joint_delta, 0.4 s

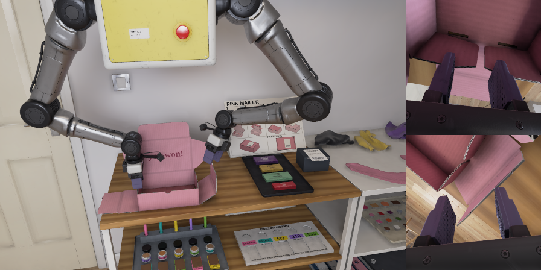R joints -9 42 -54 117 31 -60 2, 170 -143 158, -5 36 -93, 78 -57 -26, 50. L joints 10 38 -89 105 6 -67 3, 142 157 82, 9 0 -100, -99 -11 -9, 43. Torso joints 738. Base. Camera -875 -98 677, 93 -1 -37, -2 -100 -3

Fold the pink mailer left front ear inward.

R474552543453678604499500 L498499500496497502502499 B500500500
